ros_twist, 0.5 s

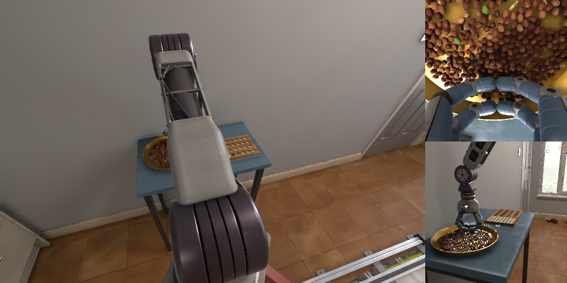R 595 -527 12, -3 -5 -100, 82 -58 0, 0, tips 18 -7 131, 18 8 131, -18 8 131, -18 -7 131. Head -69 42. Camera 173 112 707, 27 -70 -66, -93 -36 0

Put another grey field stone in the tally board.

twist: {linear: {x: 0.003, y: 0.004, z: -0.011}, angular: {x: 0.00, y: 0.00, z: 0.00}}
gripper: {position: 0.000}
thumb: {thumb_x: 0.000, thumb_y: 0.013, thumb_z: -0.007}
index: {index_x: 0.000, index_y: -0.019, index_z: -0.011}
middle: {middle_x: 0.000, middle_y: -0.021, middle_z: -0.011}
ring: {ring_x: 0.000, ring_y: 0.020, ring_z: -0.011}
head: {pan: 0.00, tilt: 0.00}
